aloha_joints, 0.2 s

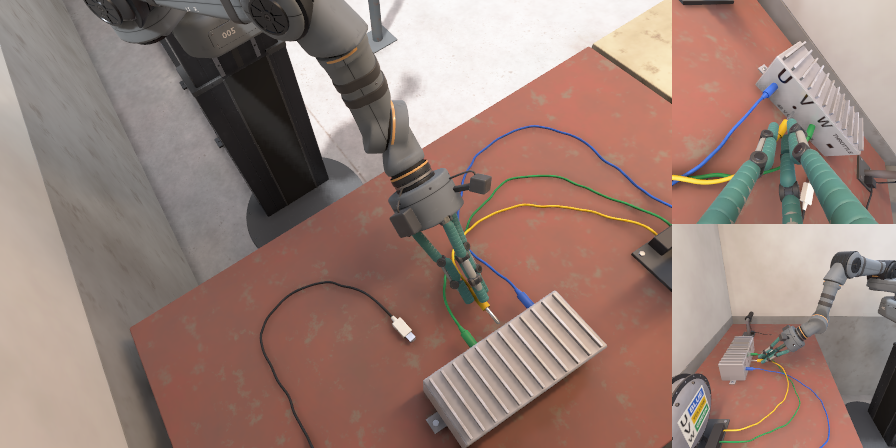R joints 57 -89 76 85 56 -44 85, 717 75 54, 80 -1 -60, 60 -1 80, 16. Torso joints 879. Camera 879 -147 789, -48 12 -87, 52 84 -16
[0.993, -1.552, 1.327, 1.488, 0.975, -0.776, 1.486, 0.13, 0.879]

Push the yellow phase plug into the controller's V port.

[0.991, -1.537, 1.332, 1.473, 0.943, -0.759, 1.481, 0.00, 0.879]
